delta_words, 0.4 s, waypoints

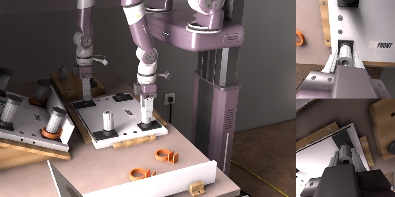R -257 589 1426, 0 100 0, -18 0 98, 35. L 0 588 1223, 0 100 -1, -28 1 96, 44. Base. Camera 671, 0 40 92, 100 -1 0

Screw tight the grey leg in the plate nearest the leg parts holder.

R right 2 cw 18 tipright 1 close 35 L left 1 ccw 17 B500500500
